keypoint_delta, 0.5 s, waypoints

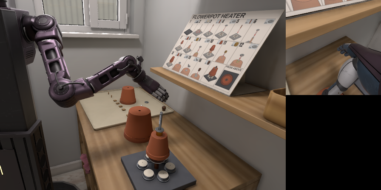R 69 290 776, 22 78 58, 85 14 -50, 81, tips 13 -26 94, 18 105 94, 3 106 95, -10 106 91, -25 102 74. Base. Camera 1319, 2 37 93, 100 -5 0

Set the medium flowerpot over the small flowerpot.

R458557659456476508477479558t500499500i500500500m500499500r500500500l500500500
